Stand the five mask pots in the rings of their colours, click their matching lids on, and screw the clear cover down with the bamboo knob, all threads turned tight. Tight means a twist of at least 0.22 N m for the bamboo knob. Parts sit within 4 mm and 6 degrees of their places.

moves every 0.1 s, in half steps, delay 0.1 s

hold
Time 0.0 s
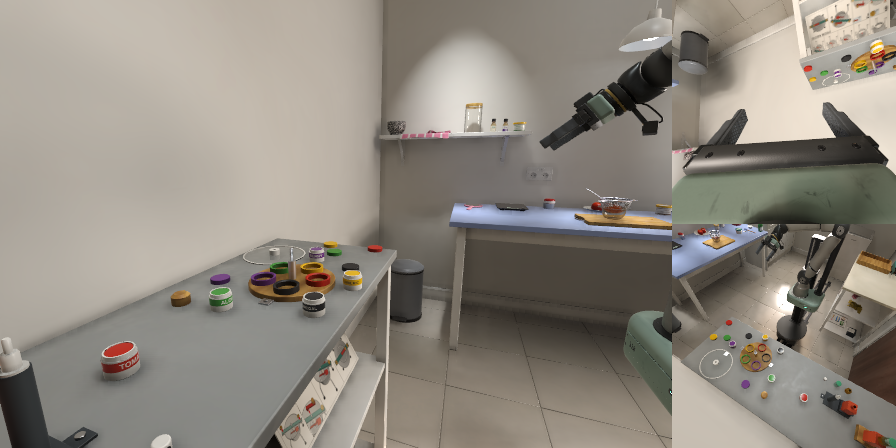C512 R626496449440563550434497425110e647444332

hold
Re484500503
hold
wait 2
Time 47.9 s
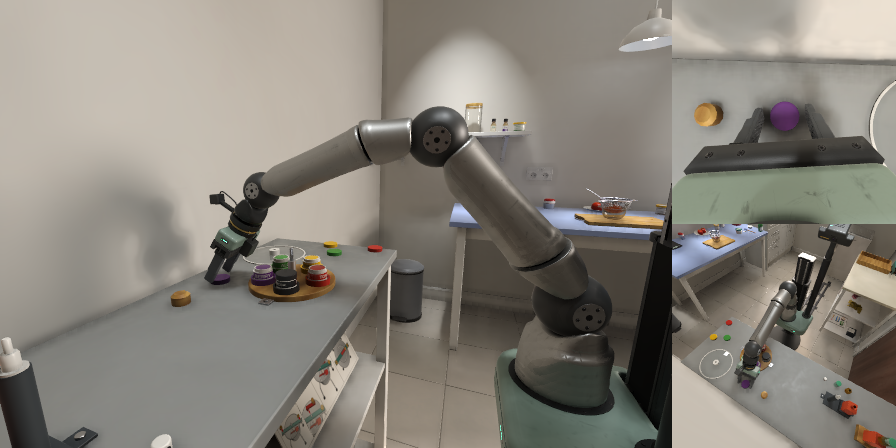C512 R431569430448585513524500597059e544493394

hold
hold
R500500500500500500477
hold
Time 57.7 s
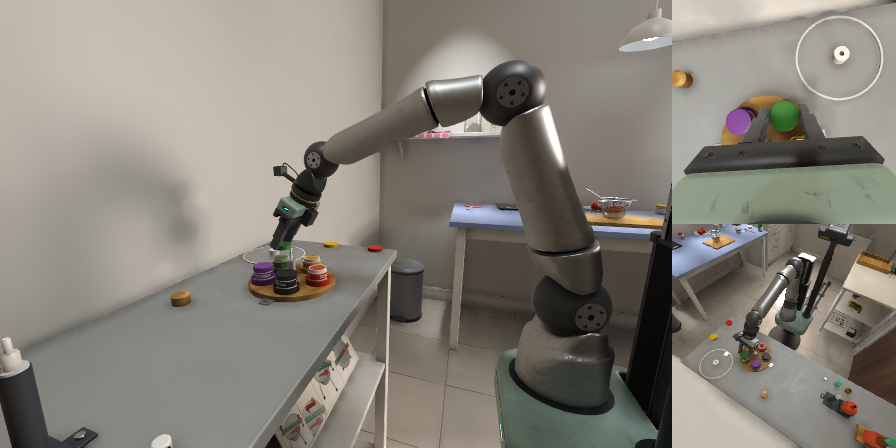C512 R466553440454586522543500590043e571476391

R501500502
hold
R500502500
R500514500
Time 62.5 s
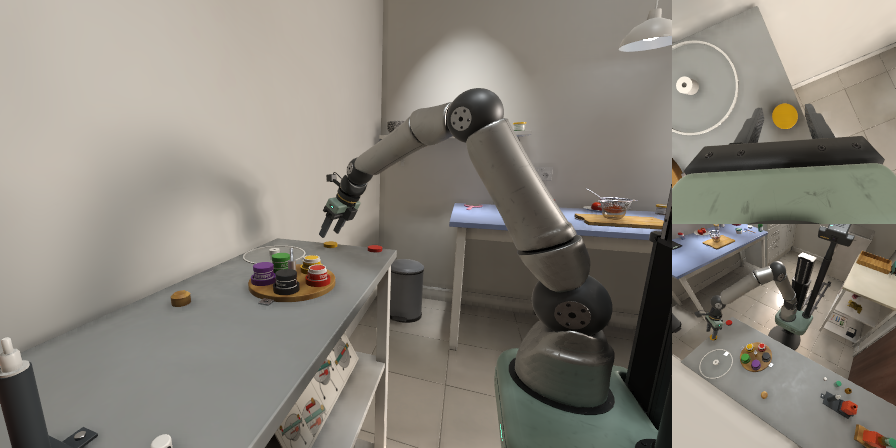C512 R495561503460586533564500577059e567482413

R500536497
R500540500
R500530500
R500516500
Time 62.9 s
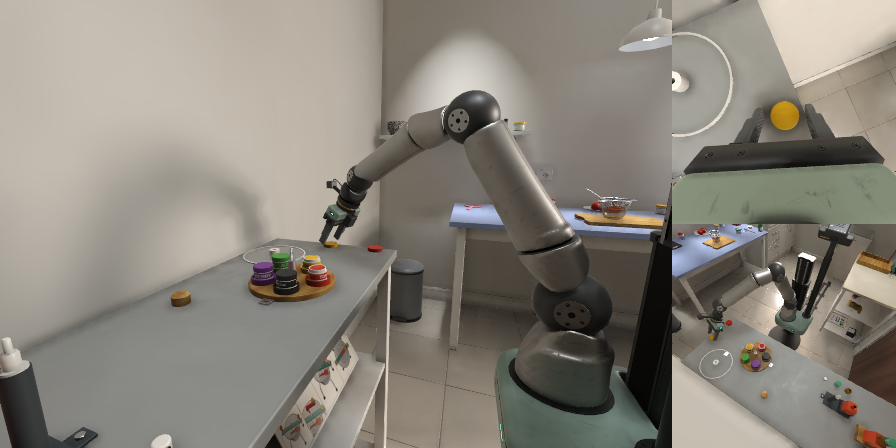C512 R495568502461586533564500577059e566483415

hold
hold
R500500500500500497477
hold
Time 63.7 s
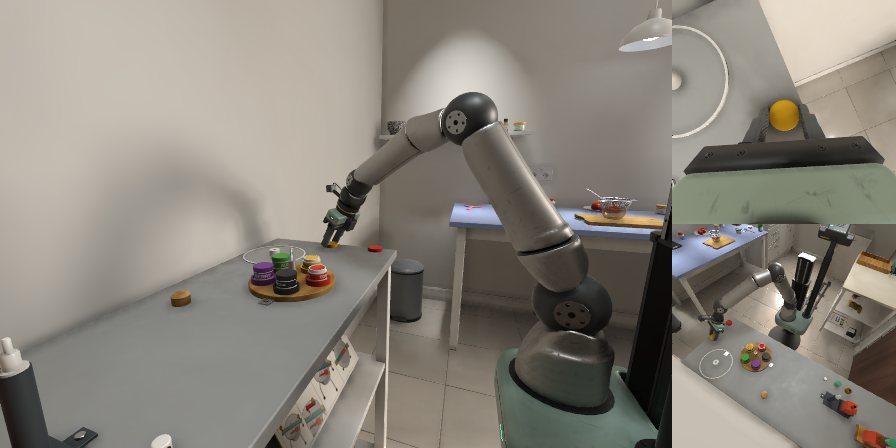C512 R495569502461586533564500577043e565483415

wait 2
R499484498
R498468491
R496460470500498500500
R492462445500496500500
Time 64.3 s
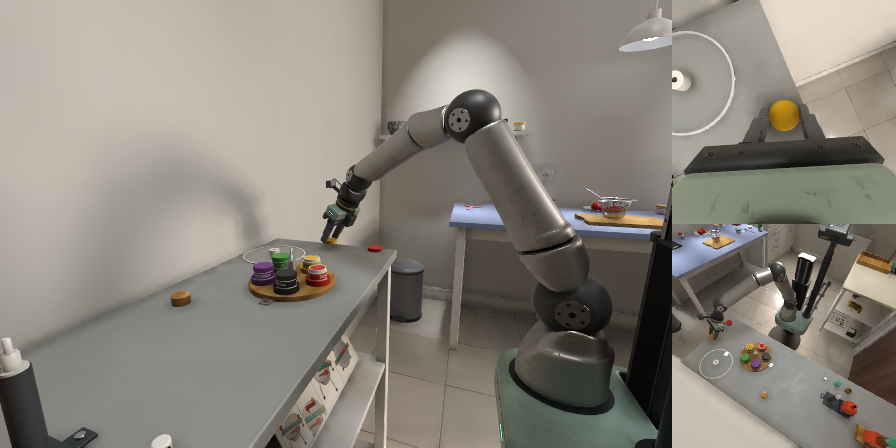C512 R494564499461586533564500577043e567481412

R487466423500492500500
R486470409500492500500
R485472404500492500500
R485476402499490498500
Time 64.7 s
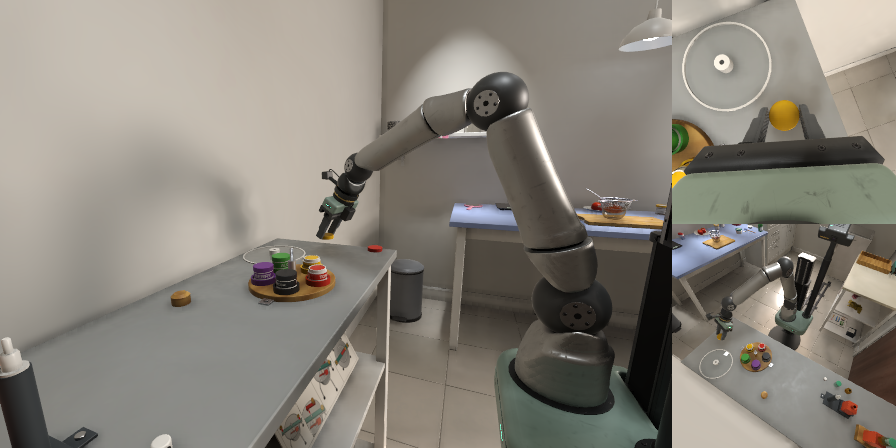C512 R491557480459586531559499581043e575476401

R485480402499488498500
R484480400499488498500
R484484403500490500500
R484488403500492500500
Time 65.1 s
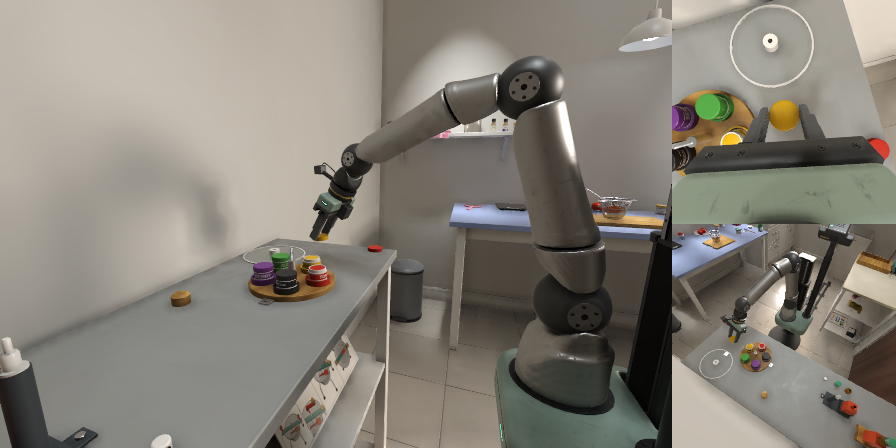C512 R488552458457586527552499585043e583473394

R485494404497492500500
R487500413497492500500
R490508439
R494512464500498500500
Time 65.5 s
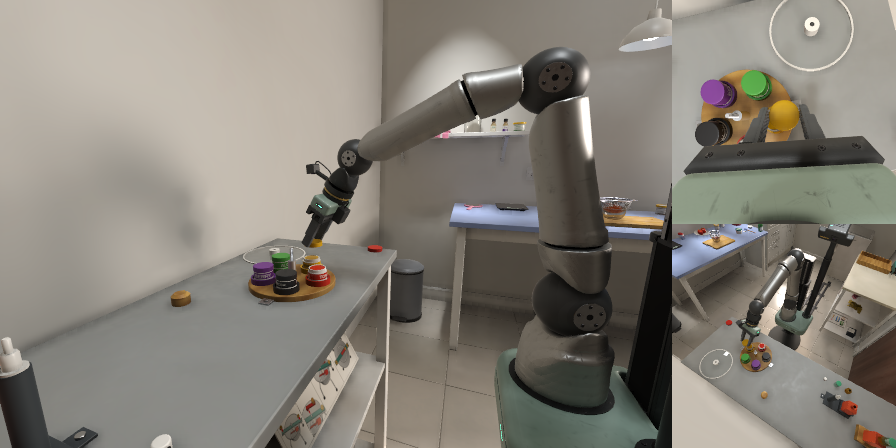C512 R485552440456586524548500588043e588471390

R497510484
hold
hold
hold
hold
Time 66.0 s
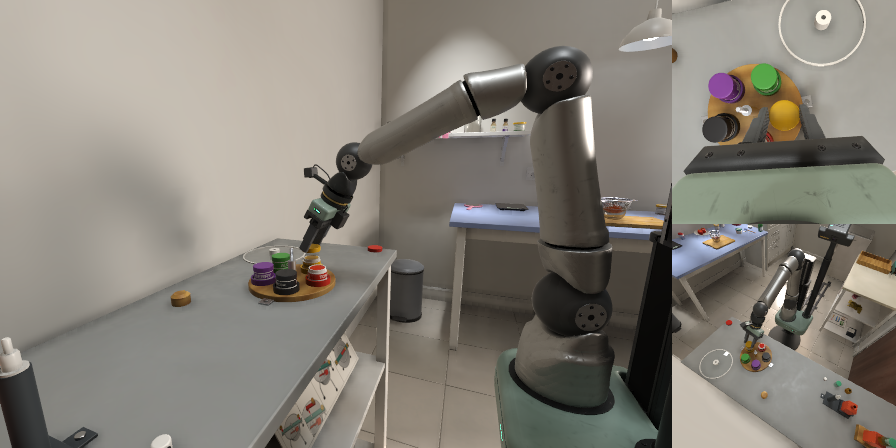C512 R484554438456586524548500588043e588471390

R500514500
R500528500
R500528500
R500522500
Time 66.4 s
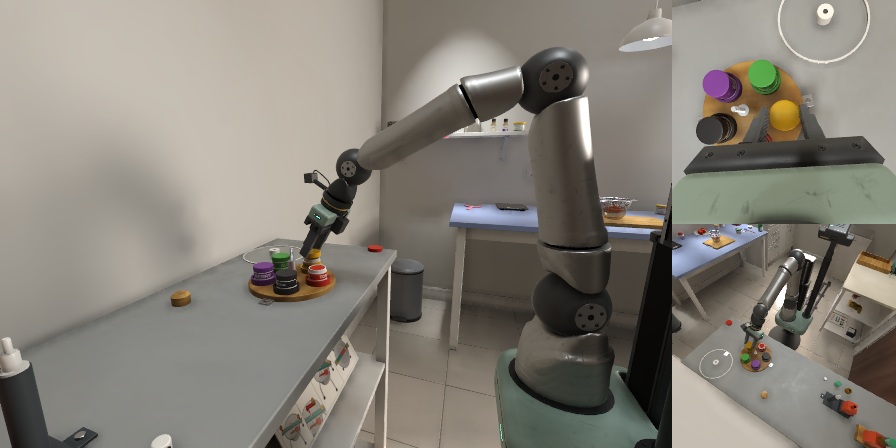C512 R484558438456586524548500588043e586472390

R500526500
R500530500
R503530500
hold
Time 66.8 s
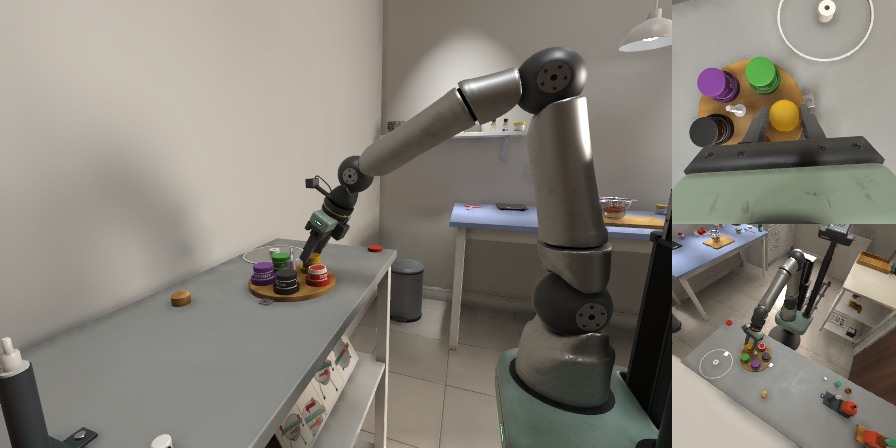C512 R484561438454586525548500588044e585472390

hold
R502506499
R502496499
R500492500
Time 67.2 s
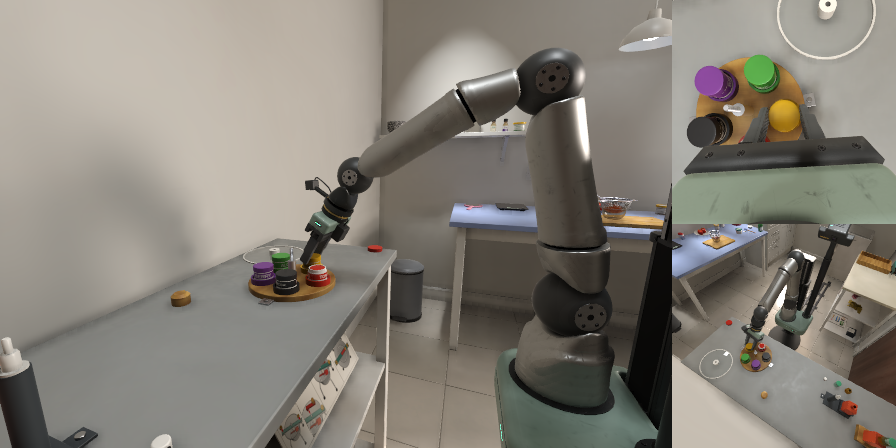C512 R484561438455586524548500588043e586472390

R500490500
hold
hold
hold
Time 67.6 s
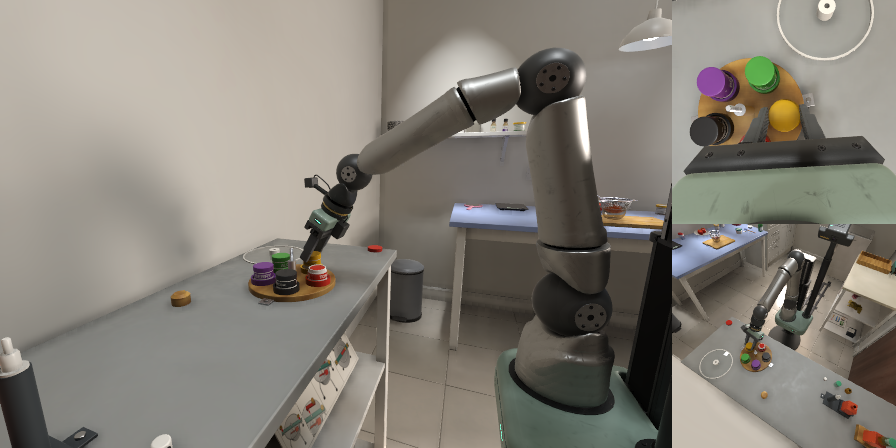C512 R484559438456586524548500588043e586472390

R500506500
R500510500500500500516
R500508500
hold
hold
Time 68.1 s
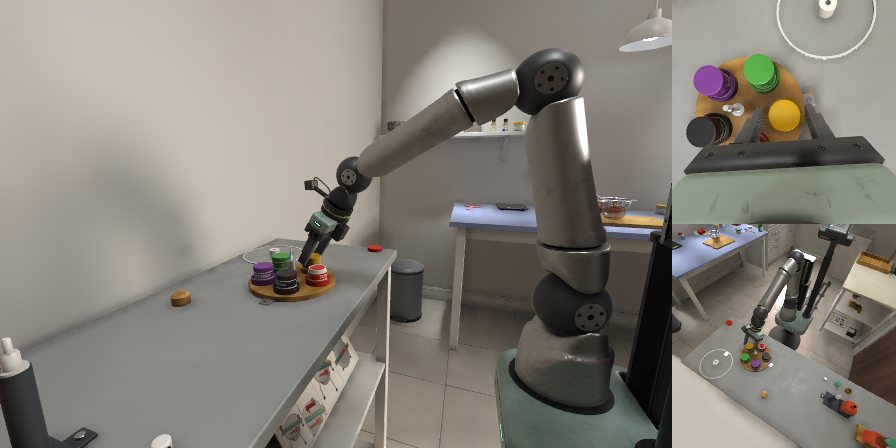C512 R484561438456586524548500588059e585472390

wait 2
R500482500
R504466505
R520466522500504500500
R538476544500506500500
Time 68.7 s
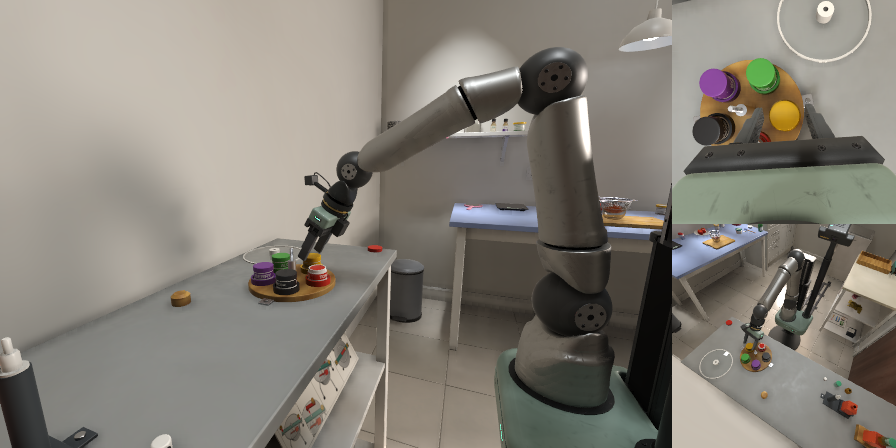C512 R485556439456586524548500588059e588471390

R554484564500510500500
R564494577499512498500
R569500580499514498500
R569502580499516498500
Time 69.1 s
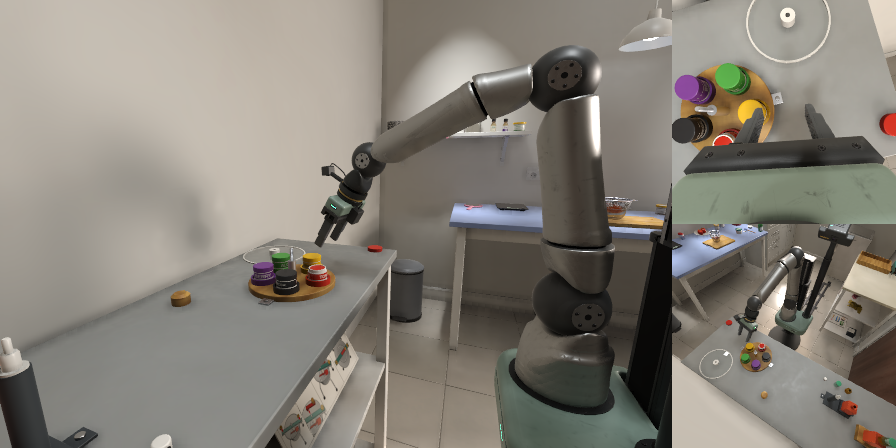C512 R498553454458587527555500584059e594471392

R568504581499518498500
R568508581500518497500
R569512580500516497500
R568514579499516498500
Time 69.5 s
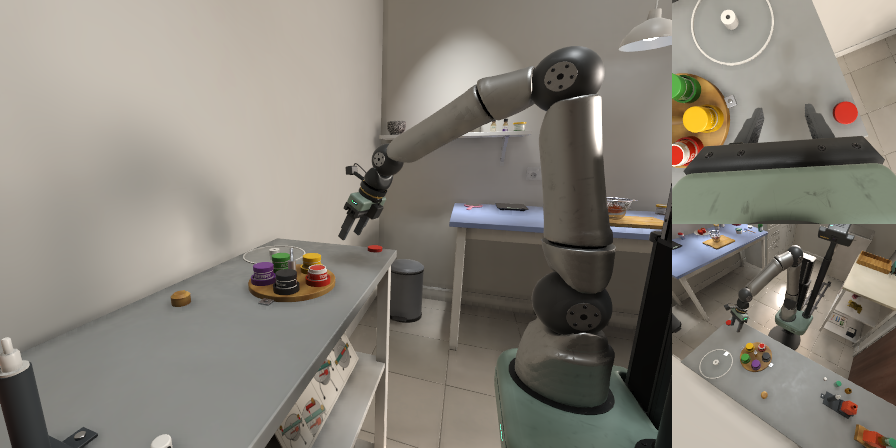C512 R513555472463587532565500576059e594471394

R563518575500514500500
R557522567500510500500
R542524549500508500500
R524524530
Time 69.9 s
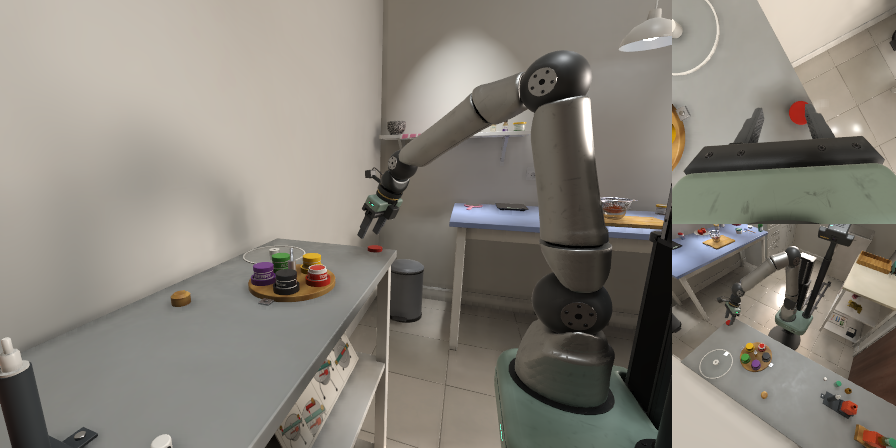C512 R527559487466588534572500569059e591472398

R512514511502502499500
hold
R499500498
hold
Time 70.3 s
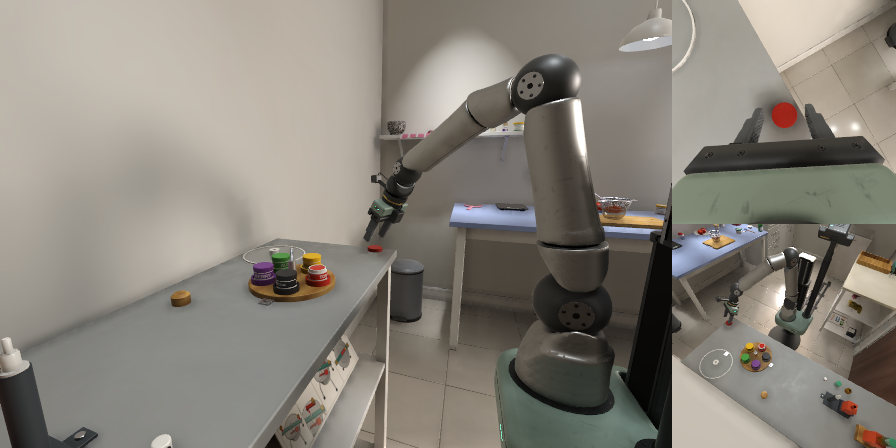C512 R529561490467588535573500568059e590472398

hold
hold
R500518500
R500536500e477506506
R499538498
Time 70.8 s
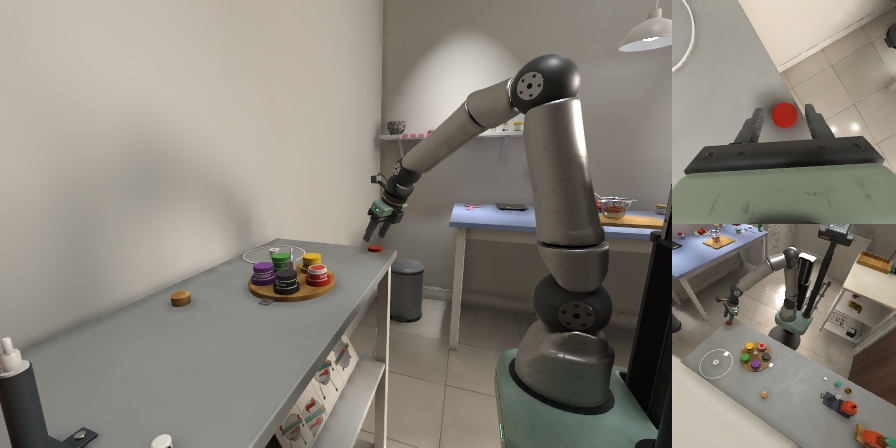C512 R529564490467588535573500568059e588472399

R499528498
R501516502
R500506500
hold
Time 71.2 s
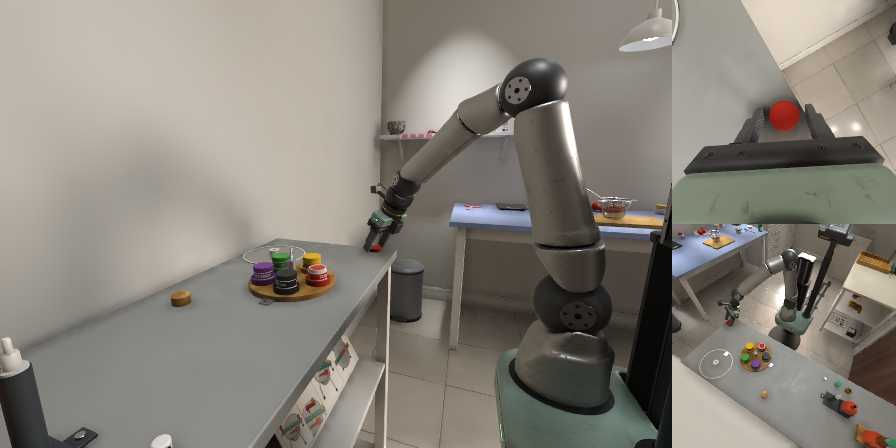C512 R529569490467588535573500568059e586473400

R500500500500500500477
hold
hold
hold
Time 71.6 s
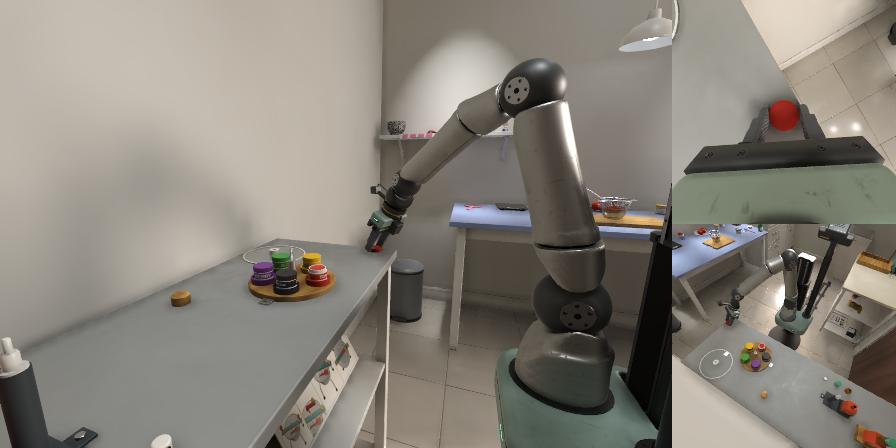C512 R529569490467588535573500568044e586473400

hold
R500500500500500500490
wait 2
R499484498
R495466491
R483462470500496500500
R469466445499490498500
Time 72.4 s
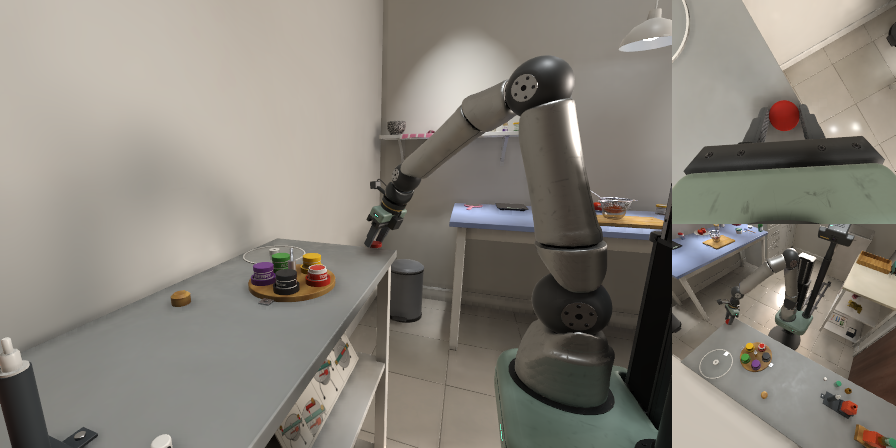C512 R527564487467588535572500569043e589472397

R457468427500486500500
R452472415498484501500
R449476410498482501500
R449478410500480500500
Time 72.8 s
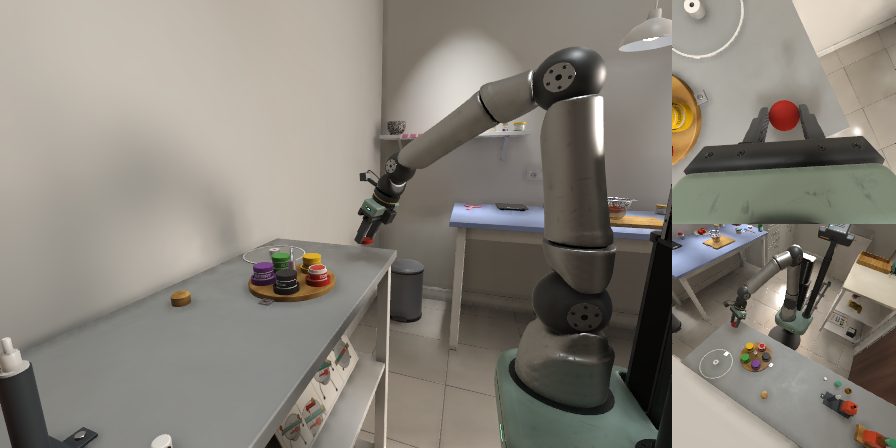C512 R517557469463588531563500577043e598470392

R447480409500478500500
R447482409500478500500
R447484409499480498500
R449486408498482501500
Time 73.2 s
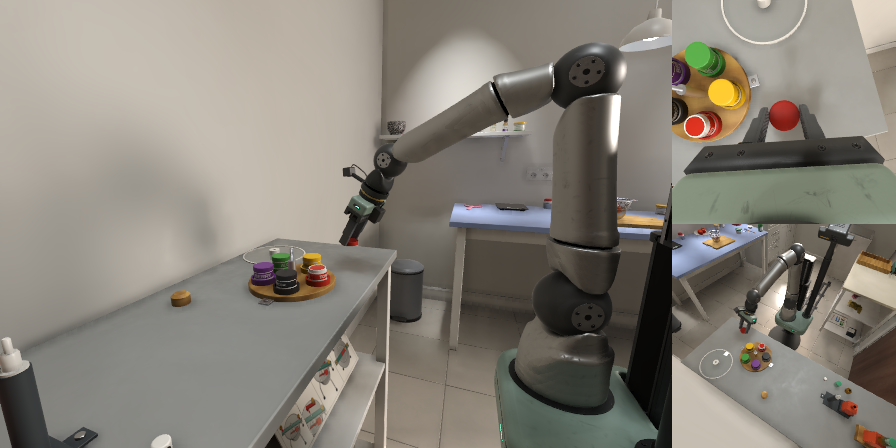C512 R505553449459588525550499586043e601470390

R447490409498482501500
R449492410500484500500
R451496413500490500500
R456500423500494500500
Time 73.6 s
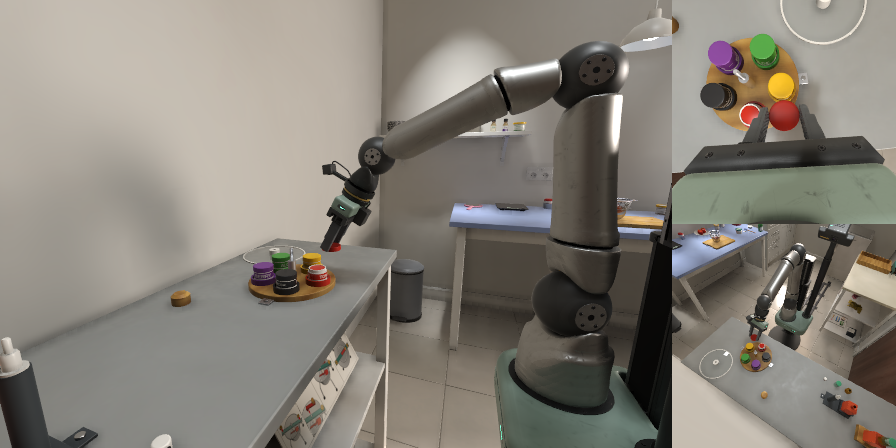C512 R494551429456588520541500591043e600470389

R468508444
R481514467
R492510483
R498504494
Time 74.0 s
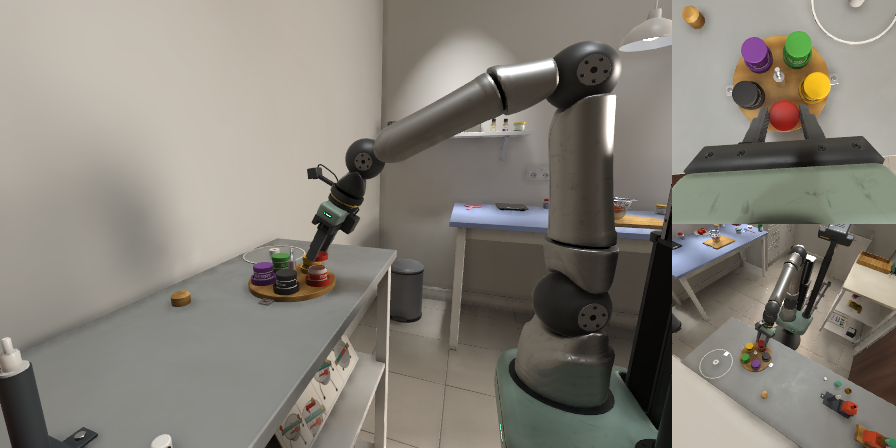C512 R489554420456588519539499592043e597470388

hold
hold
R500514503
R500526503
R500528500
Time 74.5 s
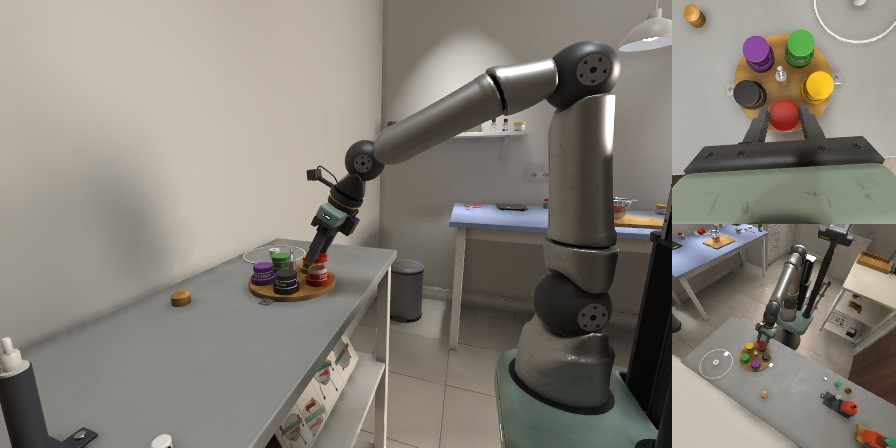C512 R489556420456588519539500592043e595470388

R500522500
R500526500
R501530502
R501530502
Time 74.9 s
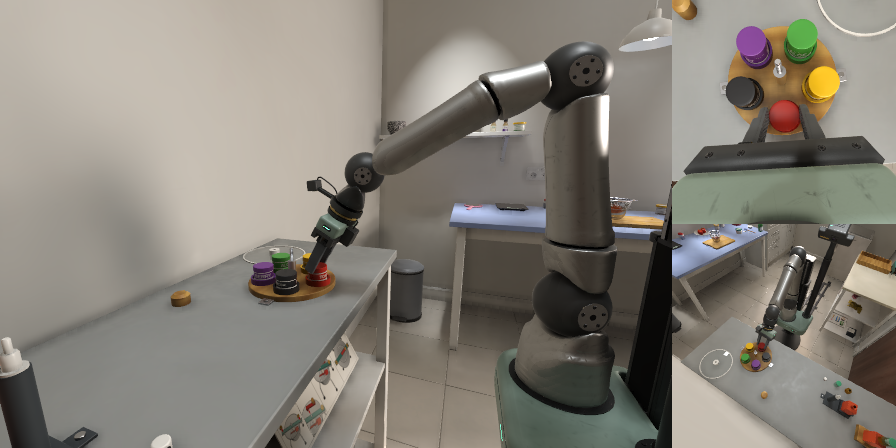C512 R489559420455587520539500592044e594470388

hold
hold
R500508500
R500496500
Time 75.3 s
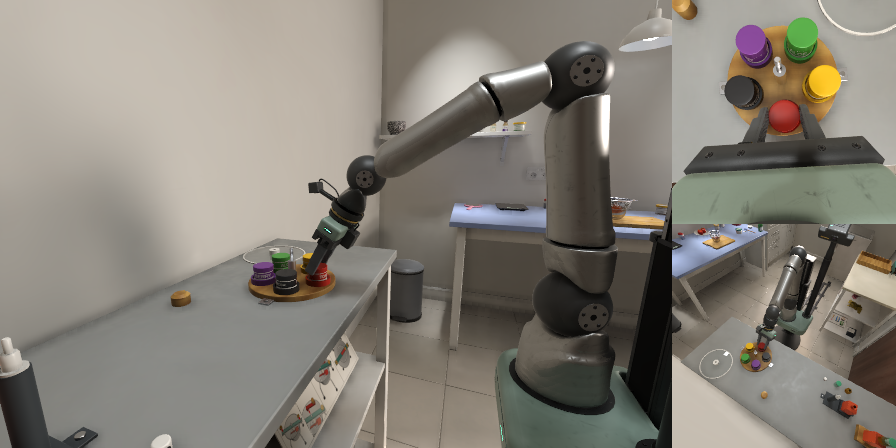C512 R489560420455587519539500592044e594471388

R500492500
R500490500
hold
hold
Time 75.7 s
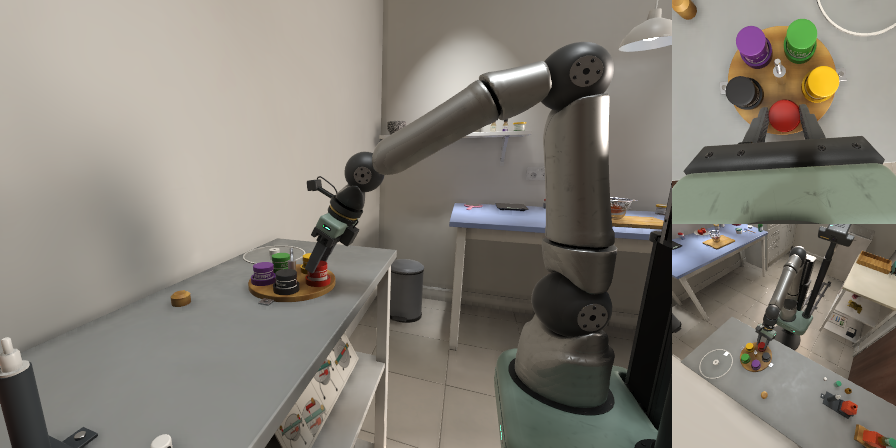C512 R489559420456588519539500592044e594471388

hold
R500506500
R500510500500500500515
hold
R500502500
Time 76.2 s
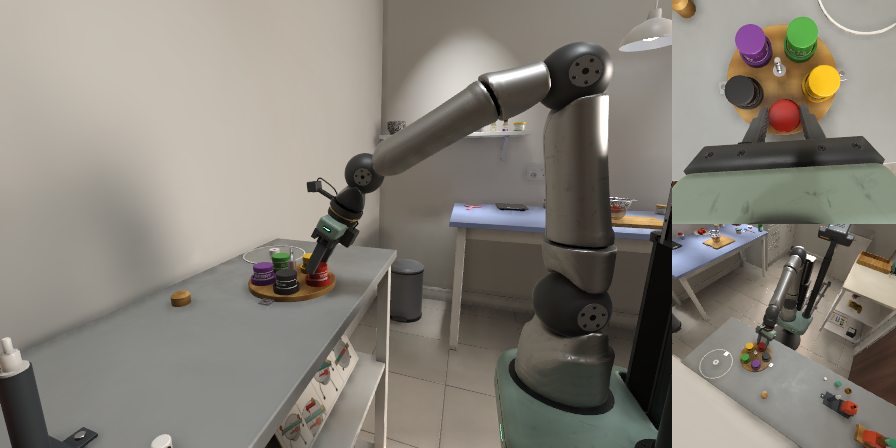C512 R489560420456588519539500592059e594471388

hold
hold
hold
R500480503
R499460508
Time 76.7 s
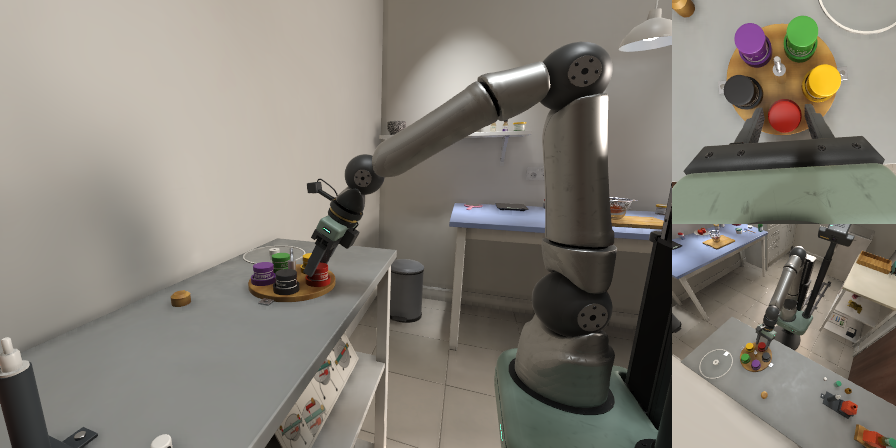C512 R489560420456588519539500592059e594470388

R493452529
R483452555500502503489
R473460578500504503500
R463472591
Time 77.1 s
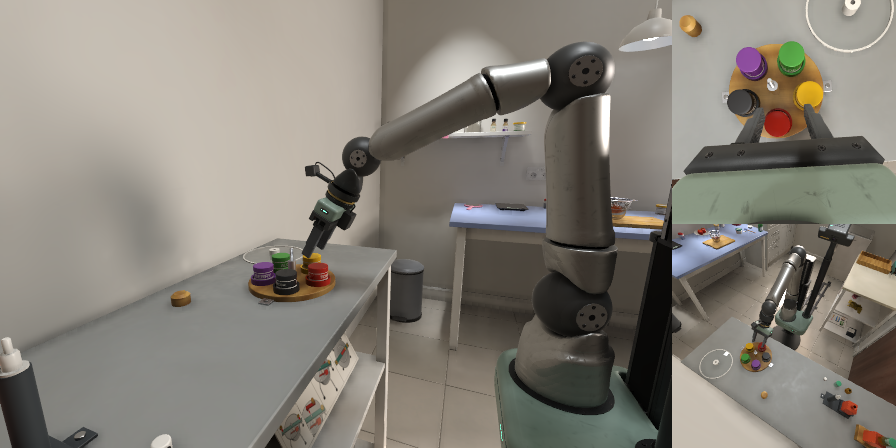C512 R486549429455587520540500592048e592471389

R452490597501504502500
R448504595503504503500
R444518593503504503500
R442524590503504503500
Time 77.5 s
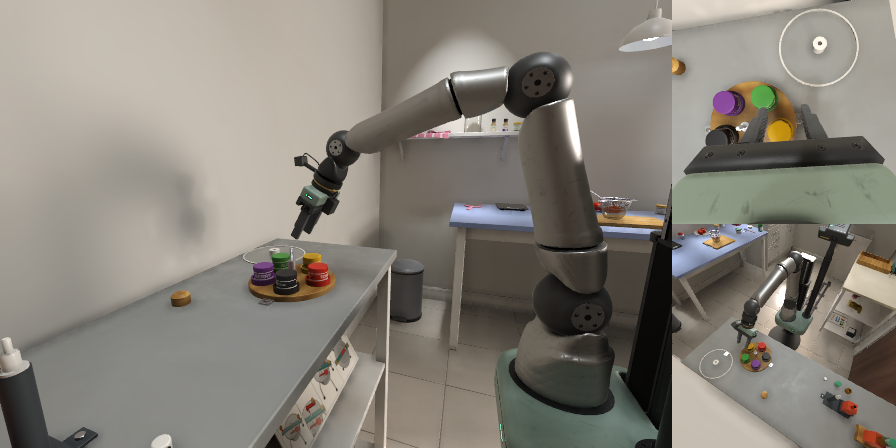C512 R476548450455587521543500590048e576475395

R438530586503504503500
R438532583501504504500
R440532579
R443530573501502502500
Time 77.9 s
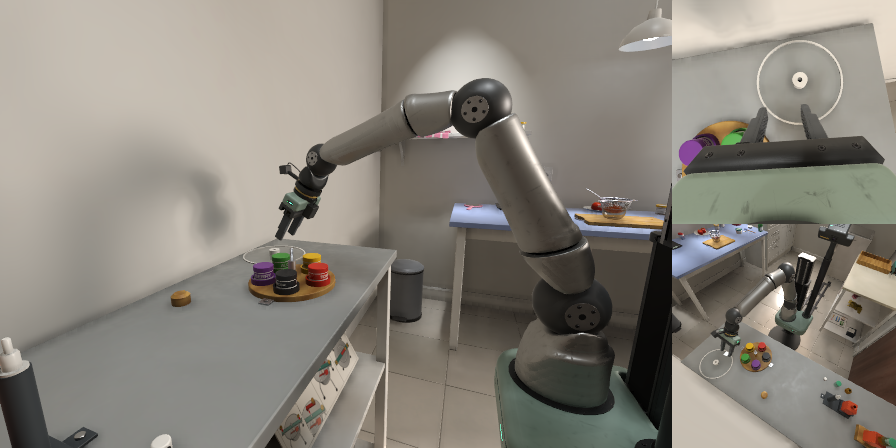C512 R462555469454586523545500589048e558484405

R458526554501502502500e450540530
R475520533
R488510514
R497504505
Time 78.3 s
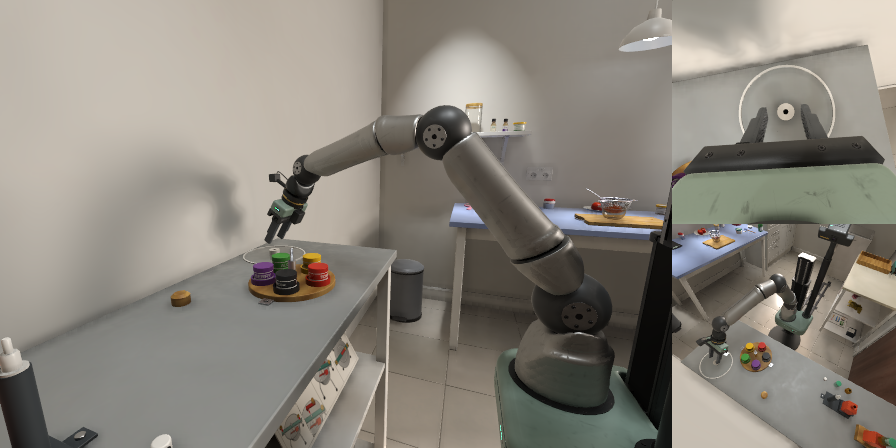C512 R454560480454585524546500589048e550491411

R499498498501500502500
R499500498
hold
R500504500
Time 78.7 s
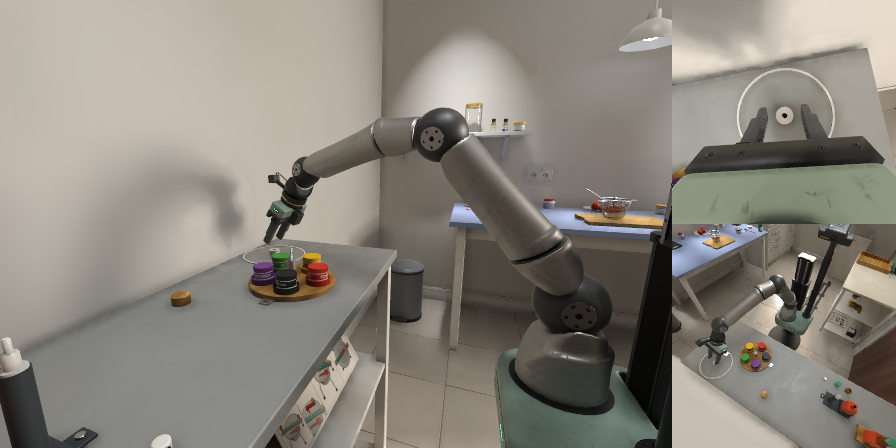C512 R454560480453585524546500589048e551491410

R502518499
R502536499
R500540500
R500532500
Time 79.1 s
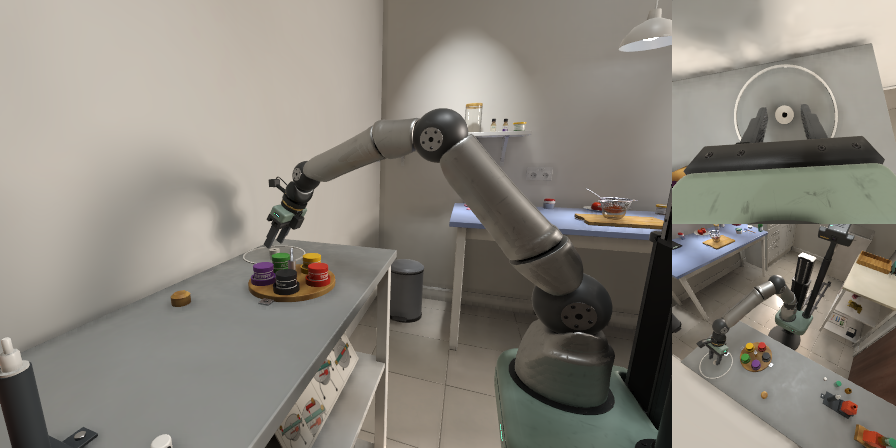C512 R454565480453585524546500589048e550492411

R500516500
hold
hold
R500500500500500500474
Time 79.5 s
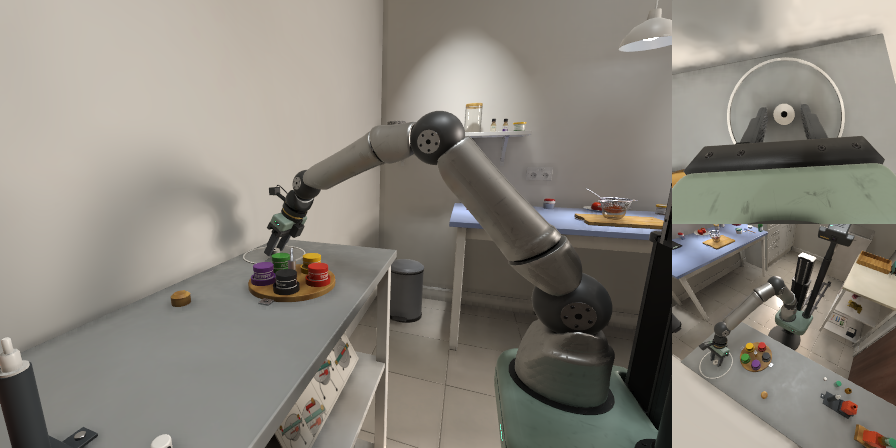C512 R454568480453585524546500589048e549492411

hold
hold
hold
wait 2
R502484499500500500490
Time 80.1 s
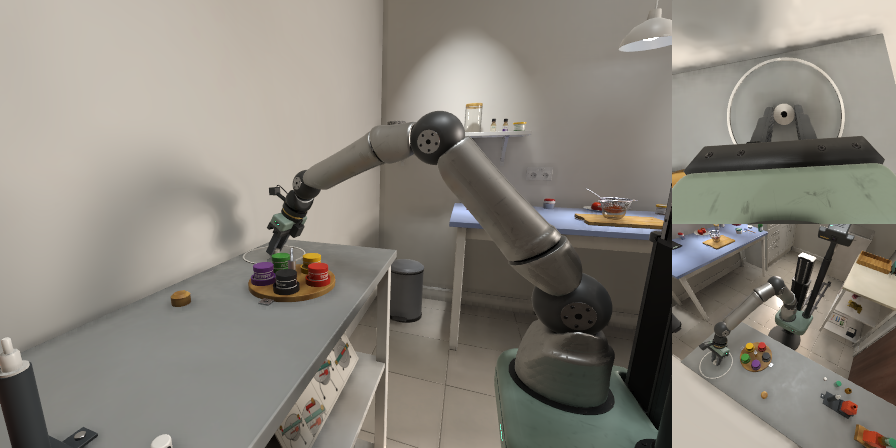C512 R454568480453585524546500589029e549492411

R503466495
R512450480
R520444464500498500500
R527438448500496500500
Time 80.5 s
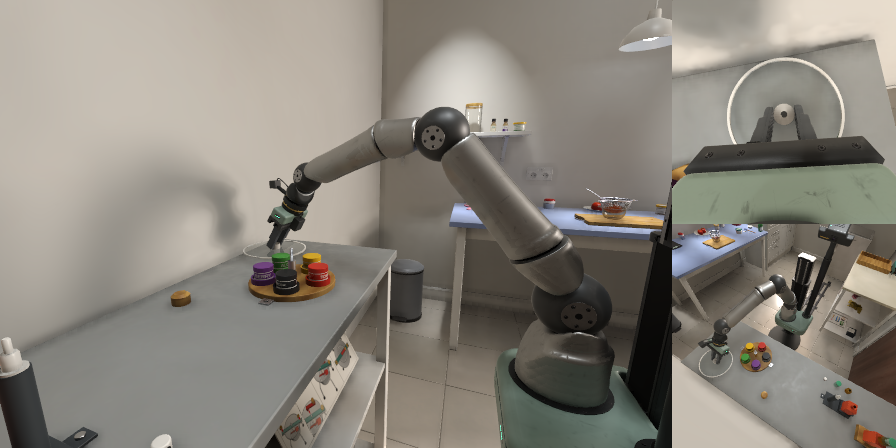C512 R456561477453585524546500589029e554488407

R530438435500494500500
R531444424500494500500
R530454419499494498500
R529464415499494498500
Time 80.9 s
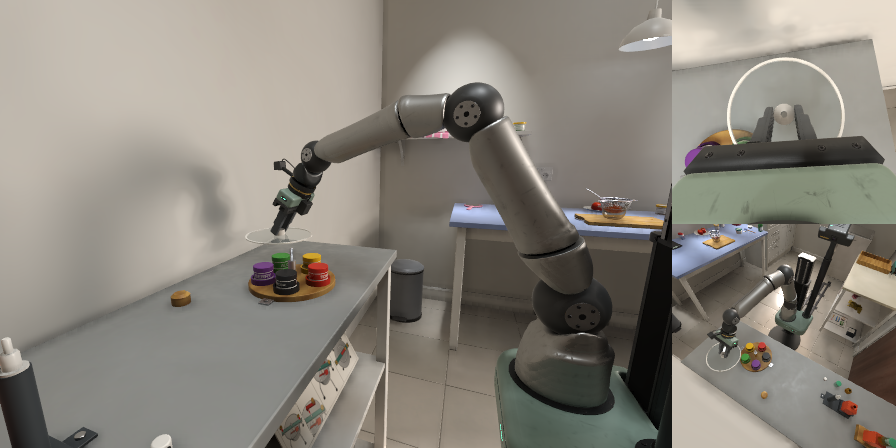C512 R463548462452585522542500591029e566479398

R528472411500492500500
R527482409500492500500
R527492409500494500500
R528500413500496500500
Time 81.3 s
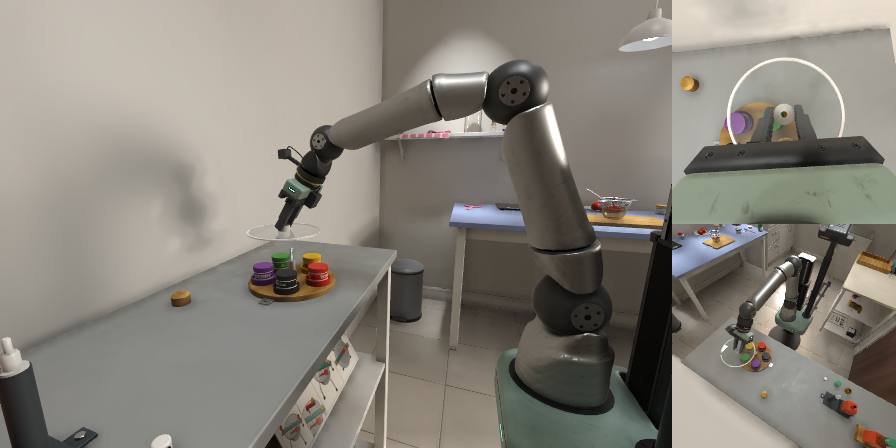C512 R469543442451585520537500593029e579474391

R527506422499496498500
R522512444
R512514467500498500500
R506508485
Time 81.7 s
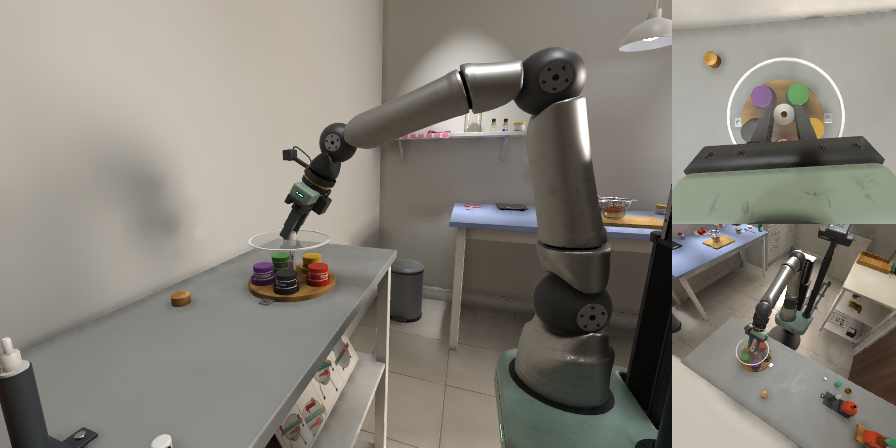C512 R474544427451585519535500594029e586472389

hold
hold
hold
hold
R500504500
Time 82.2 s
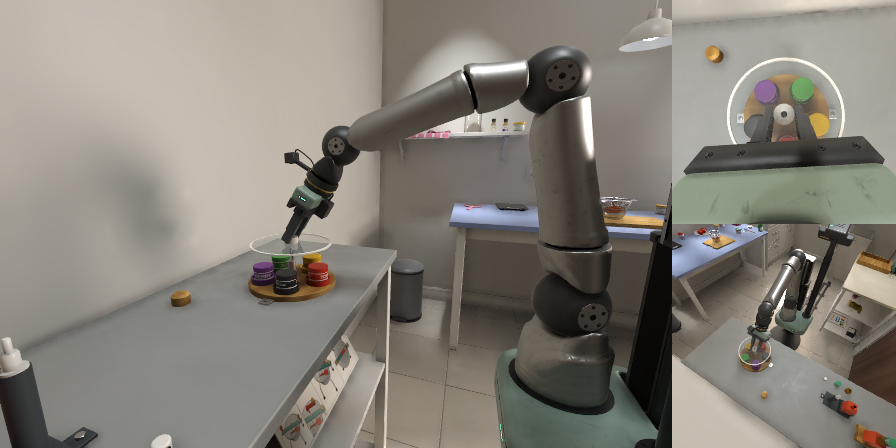C512 R474545426451585518535500594029e587472388

R499510498
R499516498
R500518500
R501512502
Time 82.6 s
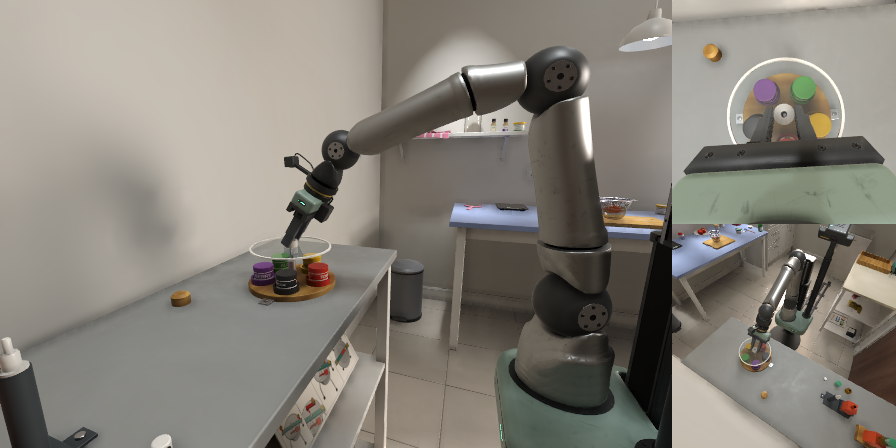C512 R474548426451585518535500594029e586472388

hold
hold
R499514498
R499528498
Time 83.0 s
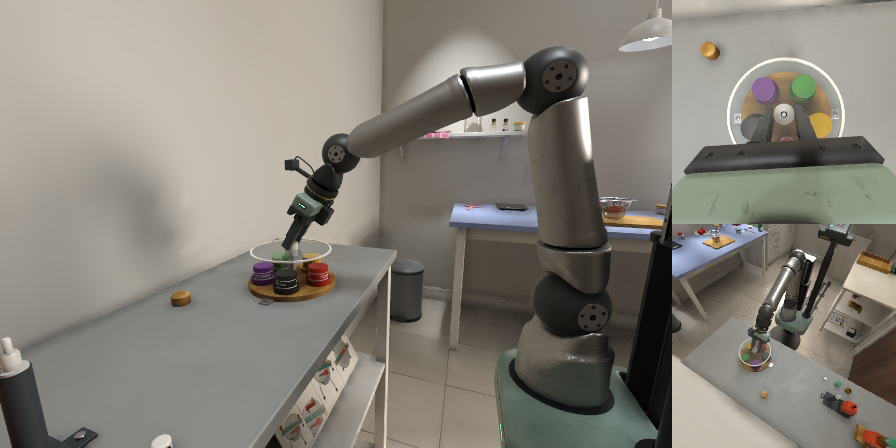C512 R474550426451585518535500594029e585472388

R500530500
R501522502
R500512500
hold
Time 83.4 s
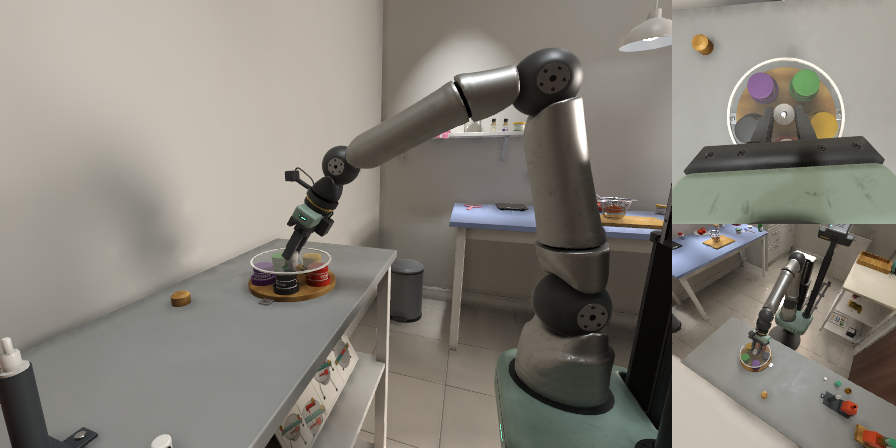C512 R474555426450585518535500594029e583472389

hold
R502502499500500500525
hold
hold
hold
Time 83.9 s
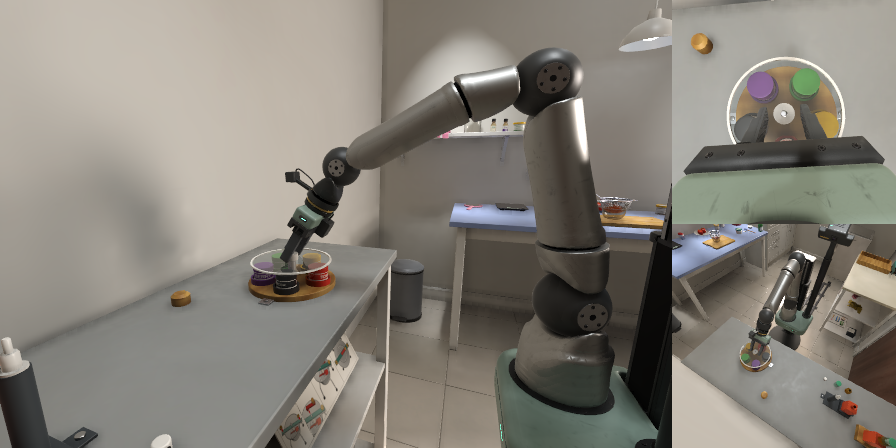C512 R474555426450585518535500594054e584472389

hold
hold
R497480500
R492464496
R469466487500496500500
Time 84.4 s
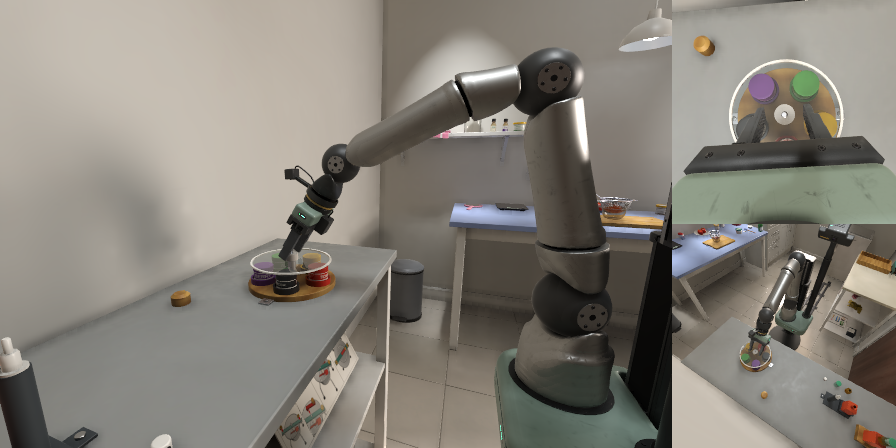C512 R474551425450585518535500594054e584472388

R440478473500494500500
R419492463500492500500
R408500456500490500500
R403508455500488500500
